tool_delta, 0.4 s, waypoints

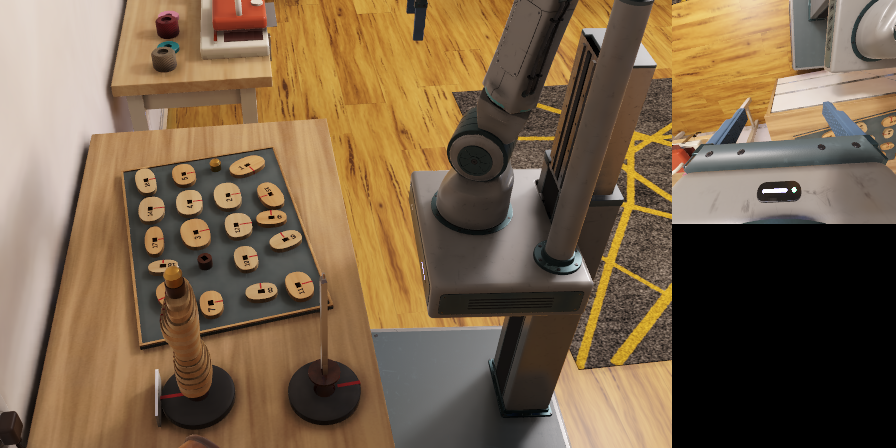R 168 701 1399, 0 100 0, 4 0 -100, 110. Base. Camera 1014, 0 67 74, 100 -1 0

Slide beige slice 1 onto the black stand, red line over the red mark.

R501500500500500500500 B525501540
